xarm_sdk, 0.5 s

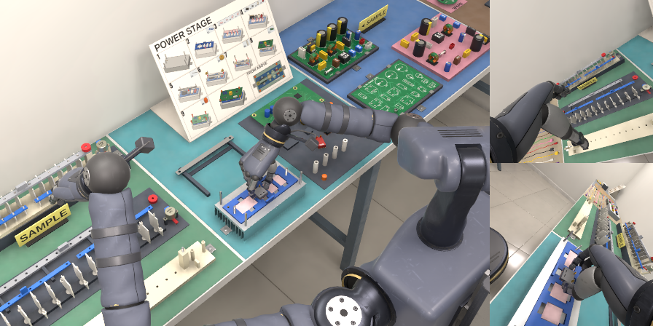R 532 -19 62, -4 2 -100, -5 100 3, 17, tips 15 25 124, 15 70 125, 7 45 62, -10 43 56, -22 42 51. L 540 420 353, 0 0 -100, -99 -17 0, 96, tips 15 12 123, 21 -106 124, 4 -106 125, -13 -107 122, -28 -104 102. Base. Camera -208 688 1333, 49 -44 -75, -65 -76 1
right.set_servo_cartesian([532.0, -19.0, 61.7, 178.5, -2.3, -177.1])
right.set_gripper_position(151)
right.move_thumb(15.2, 25.1, 124.1)
right.move_index(14.8, 69.6, 125.1)
right.move_middle(6.7, 44.7, 62.4)
right.move_ring(-10.0, 43.3, 55.6)
right.move_little(-21.8, 41.6, 51.2)
left.set_servo_cartesian([539.6, 420.5, 352.8, -180.0, 0.1, -80.4])
left.set_gripper_position(850)
left.move_thumb(15.1, 12.0, 123.1)
left.move_index(21.1, -105.7, 124.2)
left.move_middle(4.0, -106.2, 125.3)
left.move_ring(-12.5, -106.9, 121.5)
left.move_little(-28.1, -104.4, 102.2)
base.move(0.0, 0.0, 0.0)

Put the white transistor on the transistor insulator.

right.set_servo_cartesian([531.8, -18.8, 61.9, 178.5, -2.3, -177.1])
right.set_gripper_position(262)
right.move_thumb(15.2, 16.5, 124.1)
right.move_index(14.8, 77.2, 125.1)
right.move_middle(6.2, 43.4, 72.8)
right.move_ring(-9.9, 41.1, 62.4)
right.move_little(-21.0, 39.6, 57.8)
